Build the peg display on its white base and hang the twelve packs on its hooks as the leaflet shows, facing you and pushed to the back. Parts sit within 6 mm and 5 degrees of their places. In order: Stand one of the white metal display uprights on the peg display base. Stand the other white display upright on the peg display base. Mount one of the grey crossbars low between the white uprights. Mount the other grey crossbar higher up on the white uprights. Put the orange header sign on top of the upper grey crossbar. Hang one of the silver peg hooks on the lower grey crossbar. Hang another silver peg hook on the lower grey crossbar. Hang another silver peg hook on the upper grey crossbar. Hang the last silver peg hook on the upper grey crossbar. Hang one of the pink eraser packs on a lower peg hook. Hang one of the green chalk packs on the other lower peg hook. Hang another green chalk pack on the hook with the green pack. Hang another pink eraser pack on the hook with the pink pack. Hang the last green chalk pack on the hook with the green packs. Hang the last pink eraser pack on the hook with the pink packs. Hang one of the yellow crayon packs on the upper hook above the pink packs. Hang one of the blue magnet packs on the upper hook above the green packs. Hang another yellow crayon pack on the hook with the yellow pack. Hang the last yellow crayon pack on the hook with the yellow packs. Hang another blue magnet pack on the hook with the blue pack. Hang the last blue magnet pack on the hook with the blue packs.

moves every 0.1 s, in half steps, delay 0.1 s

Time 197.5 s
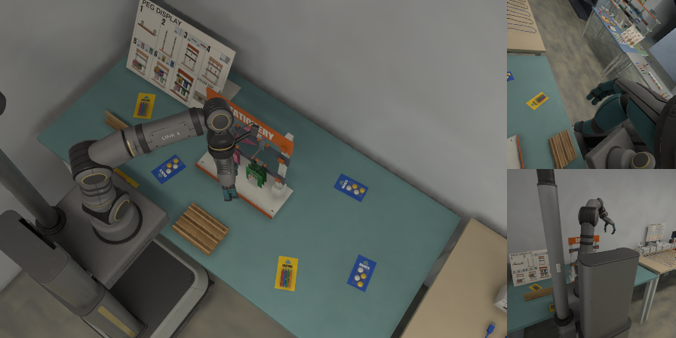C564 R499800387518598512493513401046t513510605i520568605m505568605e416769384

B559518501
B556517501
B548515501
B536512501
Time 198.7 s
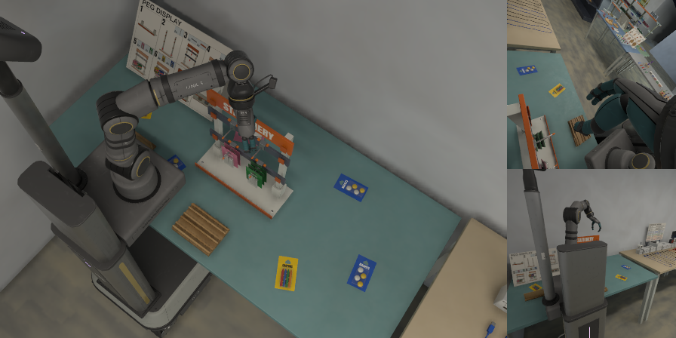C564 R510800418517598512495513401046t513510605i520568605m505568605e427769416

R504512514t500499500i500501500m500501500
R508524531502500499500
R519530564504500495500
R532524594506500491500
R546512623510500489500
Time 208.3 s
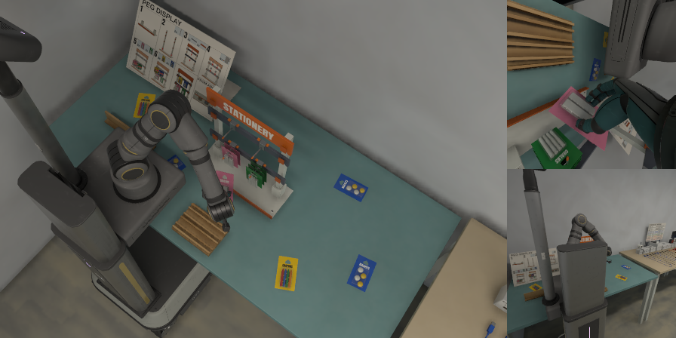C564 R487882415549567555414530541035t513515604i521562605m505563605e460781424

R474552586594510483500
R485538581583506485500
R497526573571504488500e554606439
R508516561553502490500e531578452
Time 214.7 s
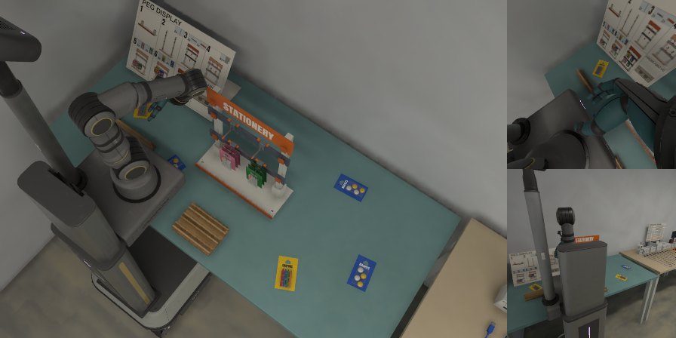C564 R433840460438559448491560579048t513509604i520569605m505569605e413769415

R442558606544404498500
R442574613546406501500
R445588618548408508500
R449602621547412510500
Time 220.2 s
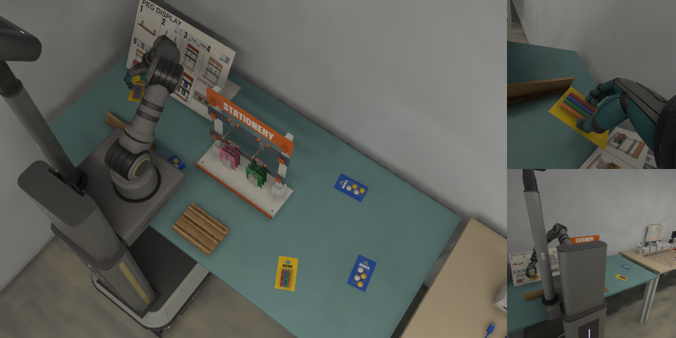C564 R411889517498598482401500510035t512516604i520563605m506563605e449796464

hold
B496496500
B490490500
B482482500
Rt502512498i499494499m499494499 B475475500
B468468500
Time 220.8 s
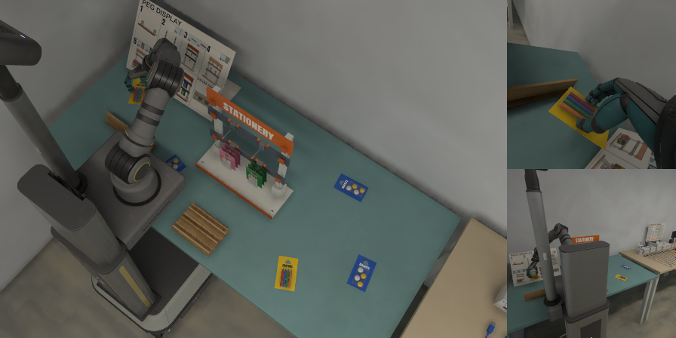C564 R412889513498598482401500510035t512516604i520563605m506563605e450796459

B462462500
B457457500
B452453500
B449450499
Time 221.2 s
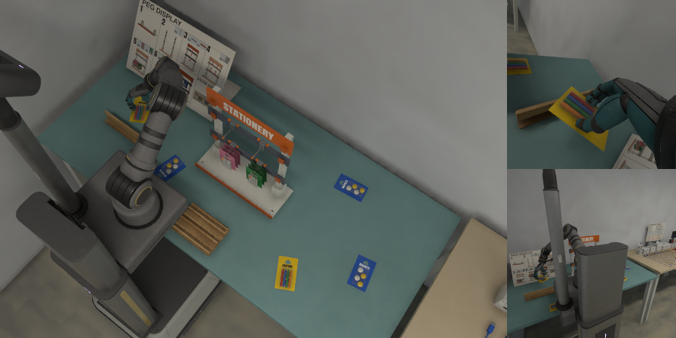C564 R415889492498598482401500510035t513515604i520563605m505563605e453796439

B448448499
B448447500
B448447500
B449449500
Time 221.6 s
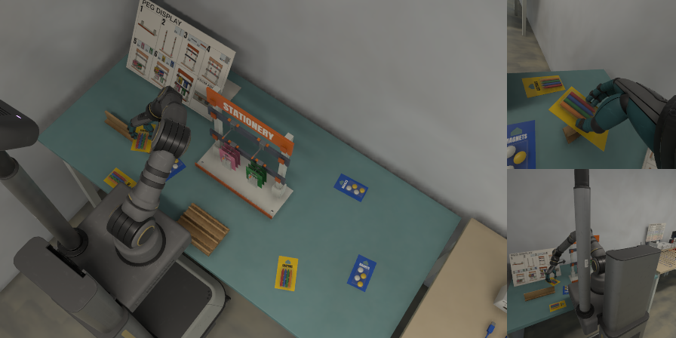C564 R420889463498598482401500510035t513515604i520563605m505563605e458796410

B452452500
Rt500513498 B456456500
B461461500
B466467500
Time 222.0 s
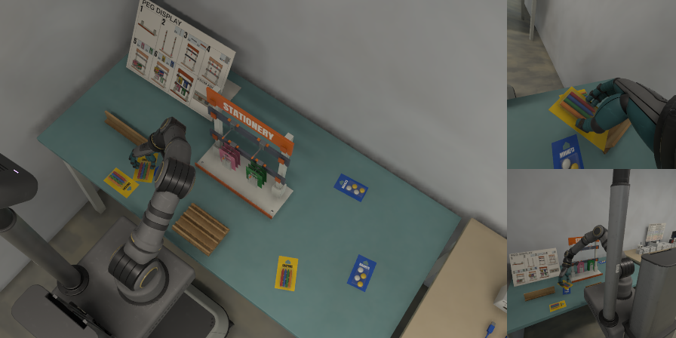C564 R424889436498598483401500510035t513515604i520563605m505563605e462796383

B473473500
B480480500
B489488500
hold
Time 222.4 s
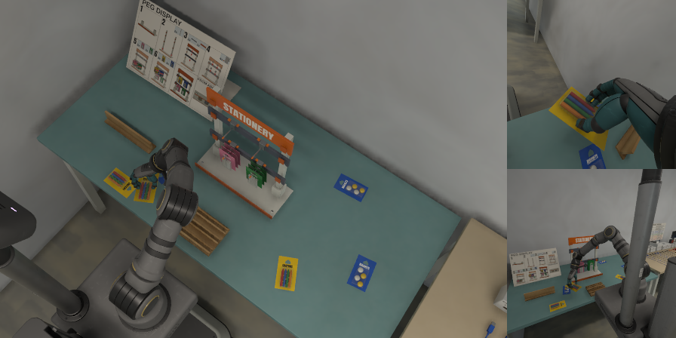C564 R426889420498598483401500510035t513516604i520563605m505563605e464796367

hold
hold
hold
hold
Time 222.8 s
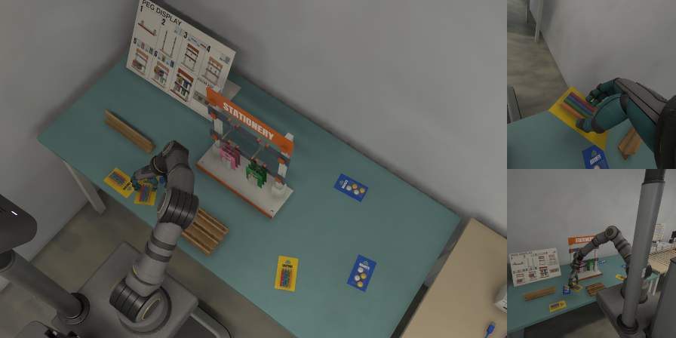C564 R427889419498598482401500510035t513516604i520563605m505563605e465796366

R517490504505504490500
R534486509510510479500
R560490516526518462500
R581500522539526449500
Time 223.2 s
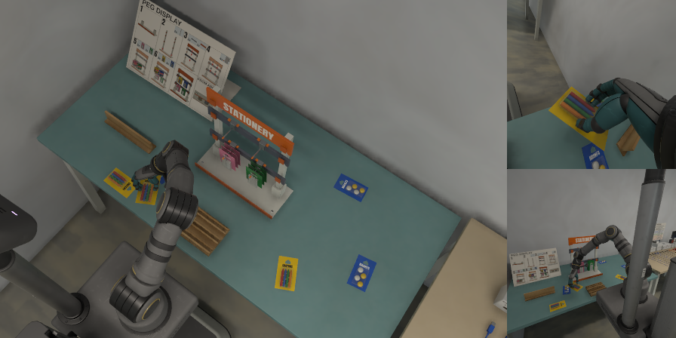C564 R428889419500599483401502511035t513516604i520563605m505563605e464795365

R596502527554530437500
R603496527565532432500t499512498
R606482527577530434500
R607468526584528439500
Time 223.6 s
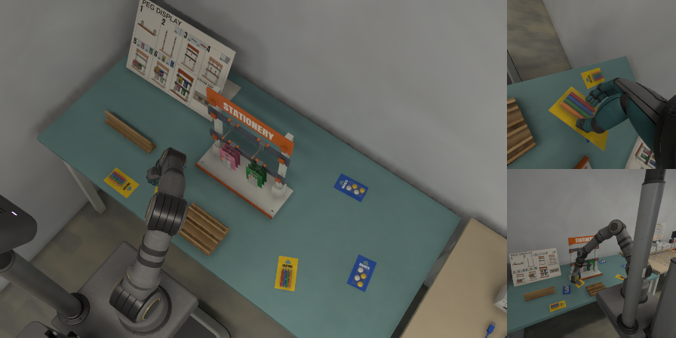C564 R443889424531595506409528530035t513516604i520563605m505563605e458785357

R610450527590522444500
R612436526593514449500
R613420525597506454500
R609406522598498461500
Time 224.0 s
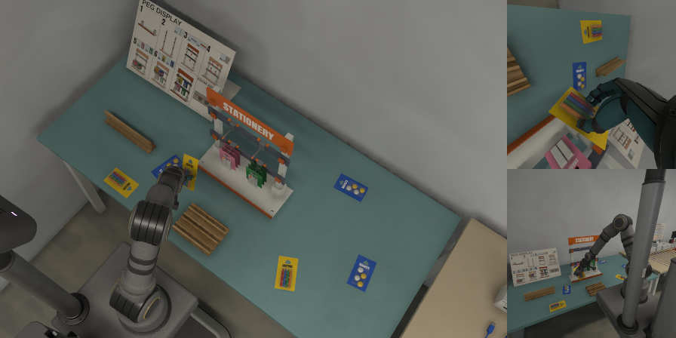C564 R460882430560570539425533557035t511516604i520563605m505563605e452778349

R596396517593488471500
R583394511587480480500t502512498
R568412509572474490500
R556436509558474494500
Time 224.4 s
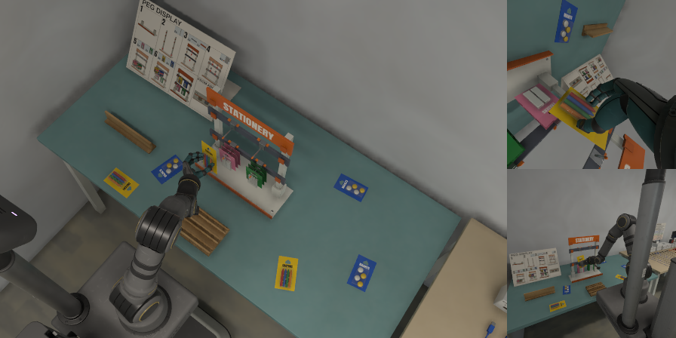C564 R477865434568530567427515567035t512516604i520563605m505563605e458778345

R543464515537480498500
R531486518
R520496516
hold
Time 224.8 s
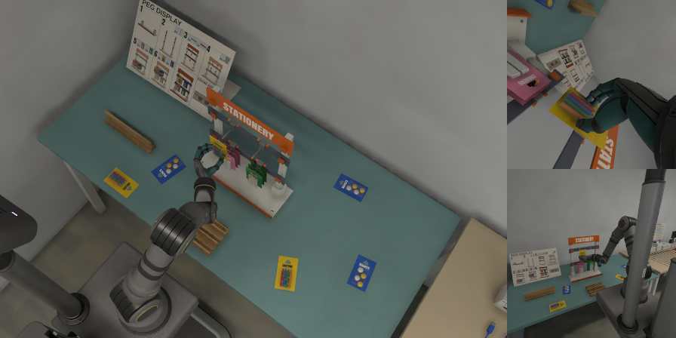C564 R484857436559510580420500560035t512515604i520563605m505563605e465781346

hold
hold
hold
R505502508502500499500
R512504519
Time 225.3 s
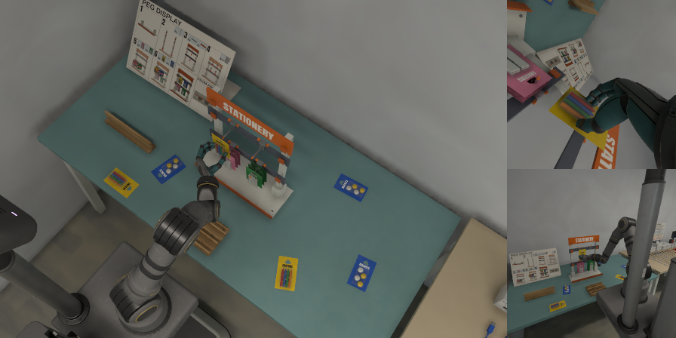C564 R485857437559509580420500559035t512515604i520563605m505563605e466782346

R518506529
R523506533
R526506533
R526506533
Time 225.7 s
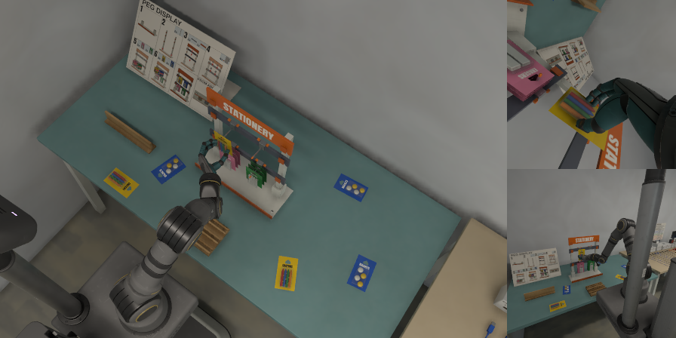C564 R487858441559508580419500559035t512515604i520563605m505563605e468784348

R526506533
R525506531
R523508528
R517510522
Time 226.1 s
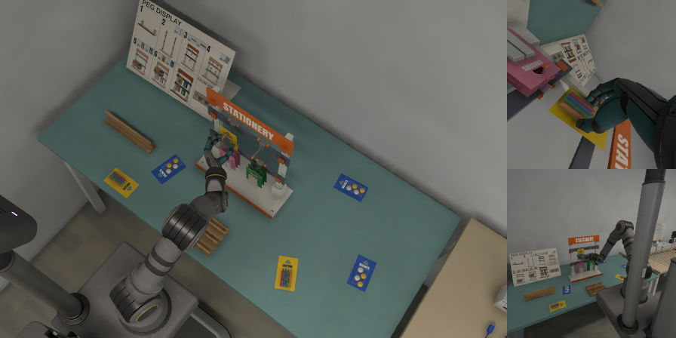C564 R491859446559508580419500559035t512515604i520563605m505563605e471787351

R511508514
hold
hold
hold
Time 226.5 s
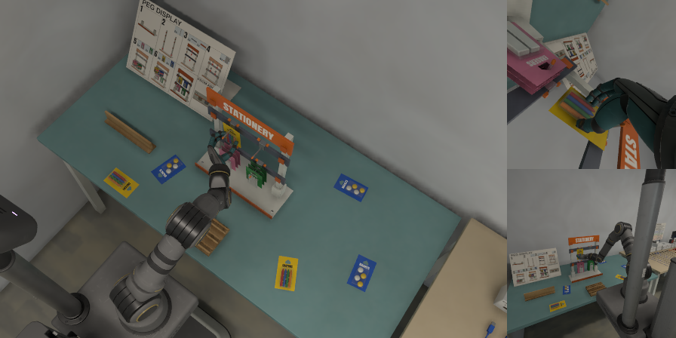C564 R493860449559508580419500559035t512515604i520563605m505563605e472790353

R500500500t500509498i500495499m500496499
R500502500t500503500i500498500m500498500
Rt500499500i500501500m500501500
R501500497t500499500i500502500
R493496485t500499500i500502500m500502500
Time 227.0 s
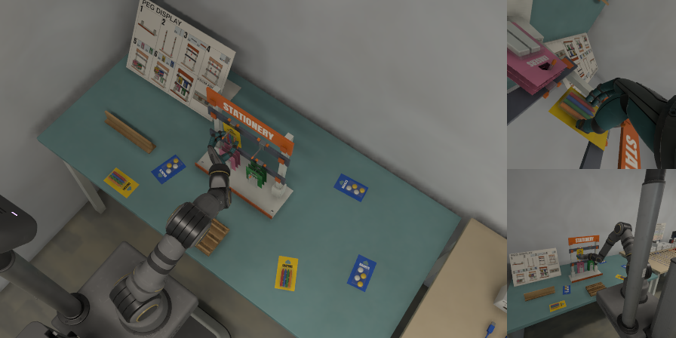C564 R493860449559508580419500559037t512514605i520563605m505564606e472790353

R479494471498500501500t500501500i500501500m500501500
R455500460489502509500t500497500i500503500m500503500
R434512460479506519500t500495500i500505500m500505500
R410536479464510533500m500504500
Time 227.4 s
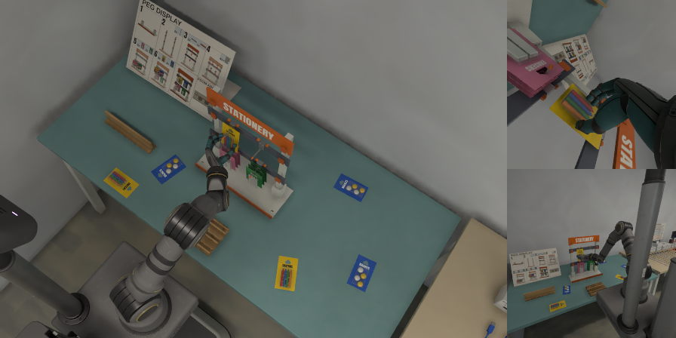C564 R491860446559510580420500559040t512513605i520566605m505566606e471788351

R395560503452512543500t501497500i500502500
R386580523443512551500t501499500
R384590534439512556500
R386596538436512560500
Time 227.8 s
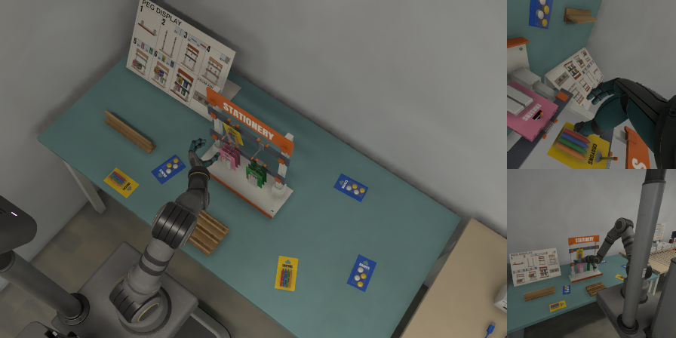C564 R476868445559538571423498564048t513509605i520569605m505570606e464783351

R390600540435512561500
R396604538434512564500
R404606536434512564500
R416600528439510561500
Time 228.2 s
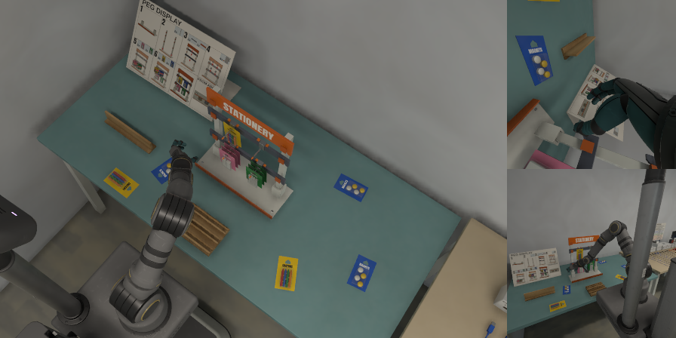C564 R458886450544577547429498570048t513509605i520569605m505570606e463789360

R431590523445510555500
R450576515455508545500
R466562510466506536500
R480546506476504525500
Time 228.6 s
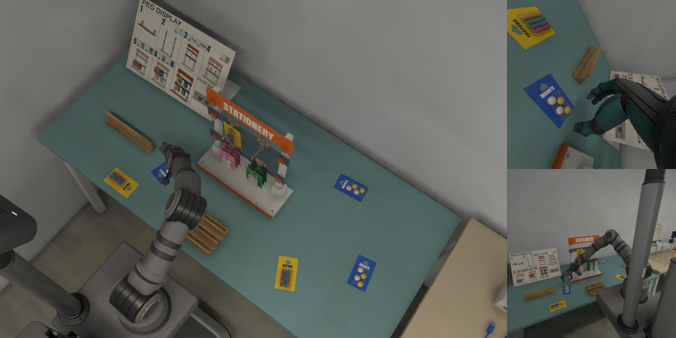C564 R445901453519597517434499575048t513509605i520569605m505570606e469805369

R491532504485502517500
hold
hold
hold
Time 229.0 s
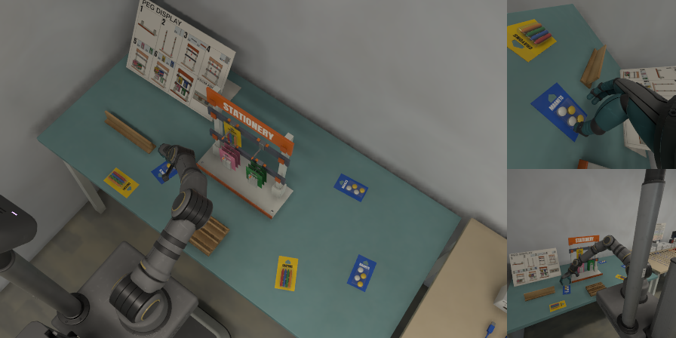C564 R442908454507600506435500576048t513509605i520569605m505570606e472814372

hold
hold
R502512499
R502524499
R502540499
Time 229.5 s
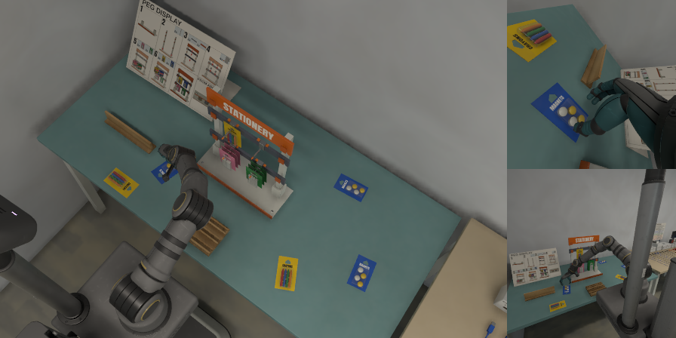C564 R442909454507600506435500576048t513509605i520569605m505570606e472815372

R499546498
R499544498
R500536500t500503500i500497500m500497500
R502522499t500505500i500495500m500495500
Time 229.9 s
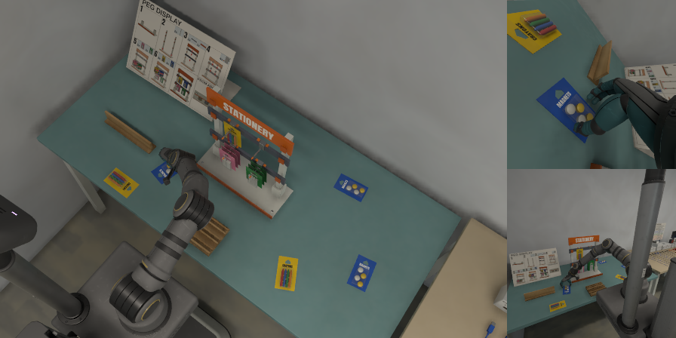C564 R441916454507600506435500576048t513509605i520569605m505570606e472819373

R502512499t500505500i500495500m500495500
Rt500505500i500495500m500495500
Rt500504500i500495500m500494500
Rt500499500i500498500
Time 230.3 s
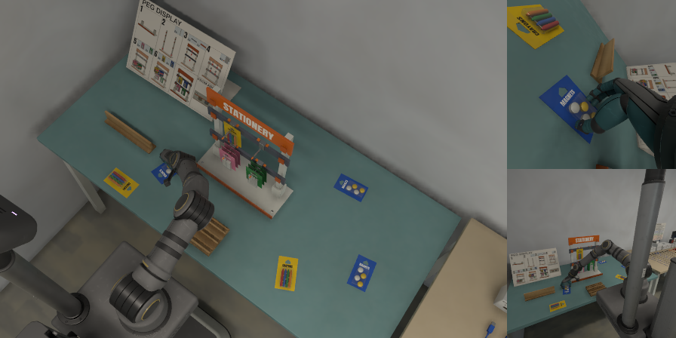C564 R441918454507600506435500576039t513513605i520564605m505565606e472822374

Rt500504499m500498499
R502500499t500509498i499497499m500498498
Rt501515498i499496499m500496498
R502492499t501513498i499495499
R500476500i499494499m500494499
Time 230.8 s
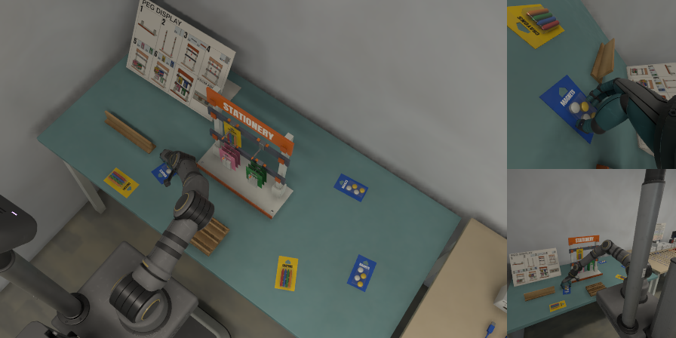C564 R441918454507600506435500576035t513515604i520563605m505563605e472822374

R499462498498512504500i500493499
R496456498494530509500
R494458494490552514500m500493498
R492462491489572519500
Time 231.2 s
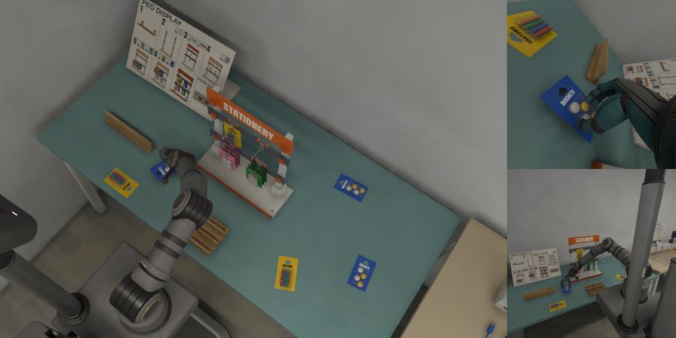C564 R441913454505600504441500581035t513515604i520563605m505563605e471818373

R495464484490586525500
R503464479493594530500
R513462472498596534500
R522462467504596536500
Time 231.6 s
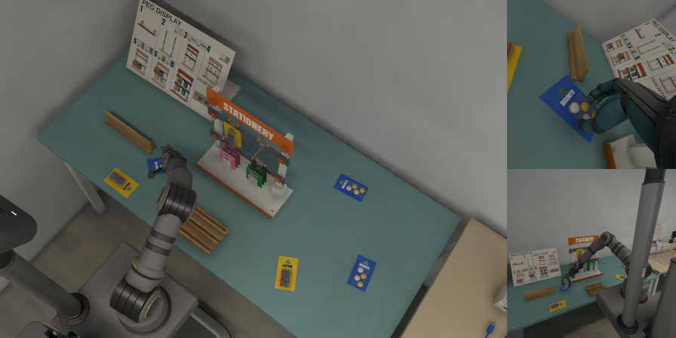C564 R440908451491600499483500599035t513515604i521562605m505563605e462806373

R532460461509596537500e497448466
R538460456516594540500e521458458
R548456453523592540500e542466451
R556454450528590539500e549474447
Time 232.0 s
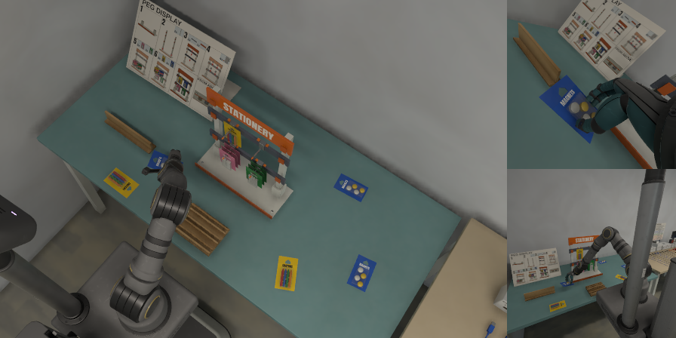C564 R444901446474595514535496594035t513515604i521562605m505563605e460797369

R562450448534588538500e551478446
R570448446540586536500e547484448
R576442444546586535500
R582438443551584531500
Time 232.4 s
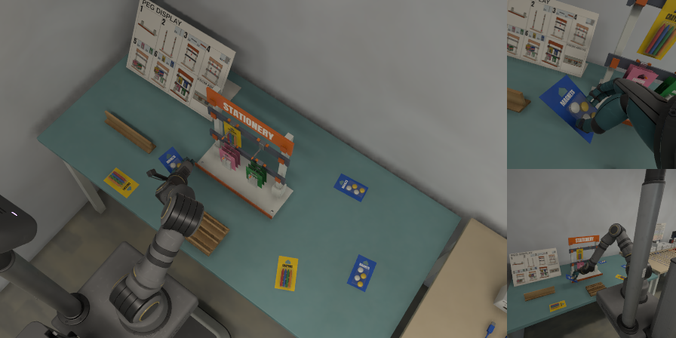C564 R453893439469584545576493565035t513515604i521562605m505562605e468793360

R591436442555584526500
R598432442559582521500
R605430442563582517500
R611426443564580511500
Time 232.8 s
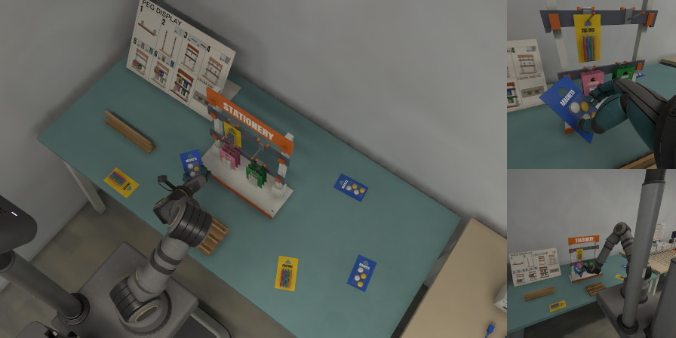C564 R468882431487561578597493522035t513515604i521562605m505562605e473791354

R617424446565580506500
R624422449564578499500e526520493
R621426455561576494500e528526499
R615434464555570489500
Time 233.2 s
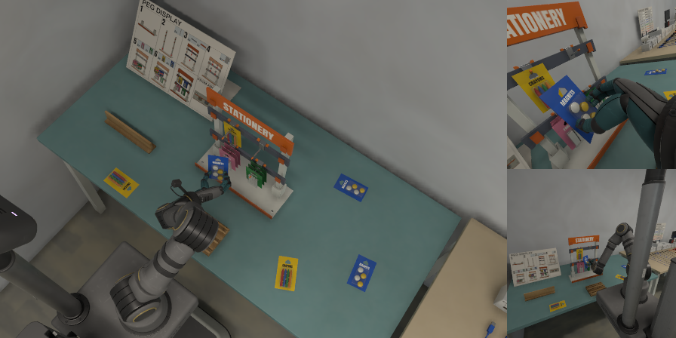C564 R487869423522531592597497478035t513515604i521562605m505562605e476792351

R600446478546562487500
R580462491538552485500
R558478505526538488500
R539492516
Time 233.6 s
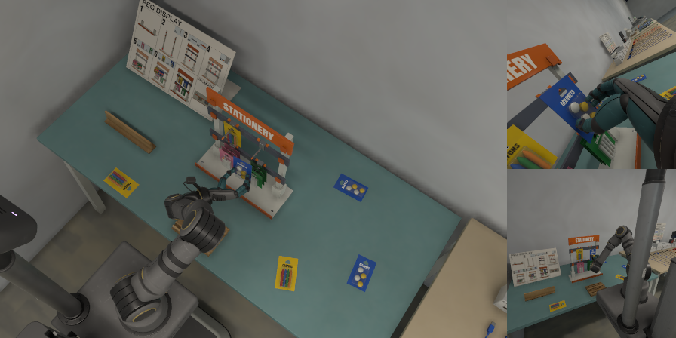C564 R504860419553506585585500447035t513515604i521562605m505562605e480797353

R522498516507510496500
R512500511
hold
hold
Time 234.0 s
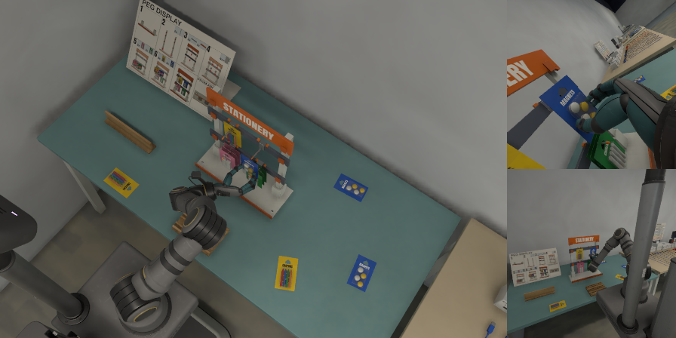C564 R508860421559500581581500441035t513515604i521562605m505562605e481801356

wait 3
R506502510502502499500
R512504519502502496500
R518506529
R523506533
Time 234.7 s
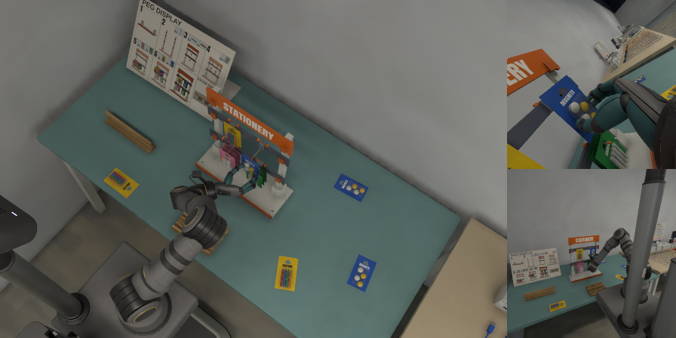C564 R508860422560499580580500440035t513515604i521562605m505562605e481802356

R526506533
R526504533
R526506533
R525506531
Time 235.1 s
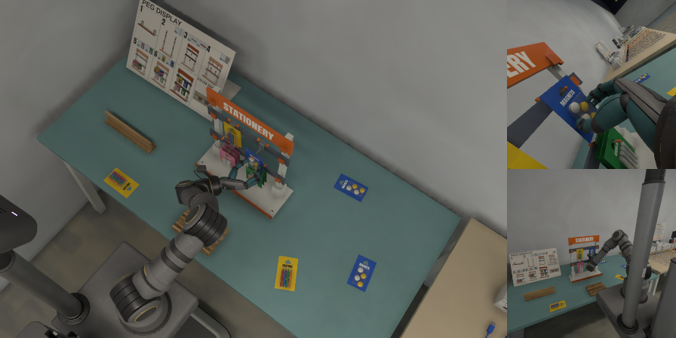C564 R512861428560498580580500440035t513515604i521562605m505562605e481805359

R523508528
R519510521
hold
R506504506
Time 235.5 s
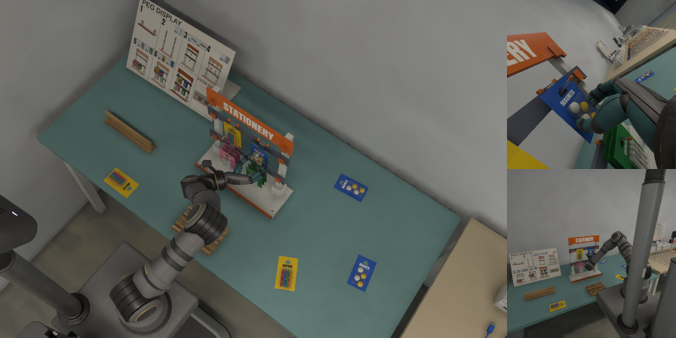C564 R516862432560498580580500440035t513515604i521562605m505562605e481808361

Rt501512498i499494499m500494499
hold
hold
R500500500t500506499i500497499m500497499
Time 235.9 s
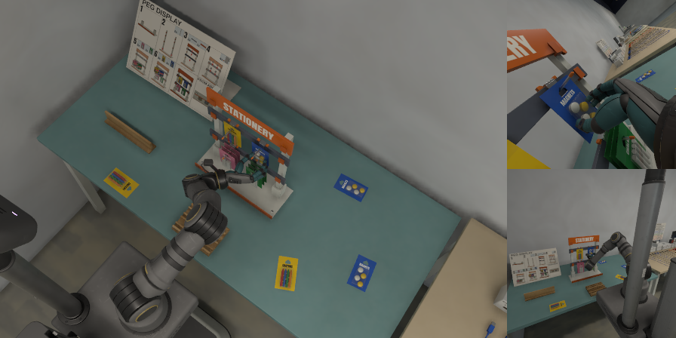C564 R516863433560498580580500440035t513515604i520562605m505563605e481808361

R500502500t500499500i501500500m500500499
Ri500501500m500501500
R500500496t500499500i500502500m500502500
R489496483t500498500i500502500m500502500
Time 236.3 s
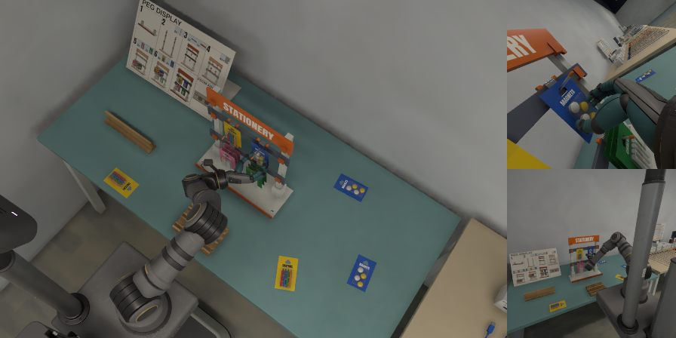C564 R516863433560498580580500440038t513513604i521563605m506563605e481809361

R480494465497502502500t500501500i499500500m499500500
R479498442481504503500t500496500i500504500m500505500
R488508422459508507500i500504500
R517526404435512513500i500504500e505448449
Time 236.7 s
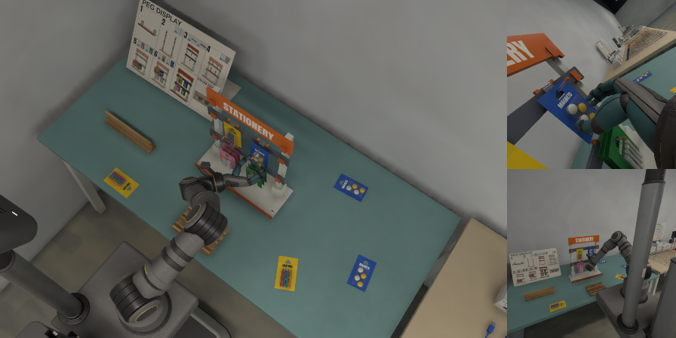C564 R514863429560501580580499440040t513512604i520565605m505565605e481806359

R544546391418516520500
R565560380409514528500
R574568374406512532500
R573572370410506537500
